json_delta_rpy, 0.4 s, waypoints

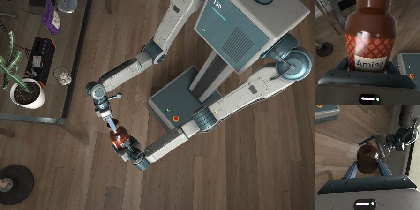R 641 -90 844, 8 64 -77, 32 71 63, 59. L 653 -5 719, 1 -70 -71, -100 5 -7, 91. Camera 742 177 1987, -28 -17 -94, -76 64 11

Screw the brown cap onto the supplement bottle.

{"right": {"position": {"x": 0.5, "y": 1.4, "z": -1.5}, "rotation": {"roll": 0.1, "pitch": 0.0, "yaw": -0.6}, "grip": 0.45}, "left": {"position": {"x": -0.5, "y": 0.2, "z": 0.2}, "grip": 0.73}}
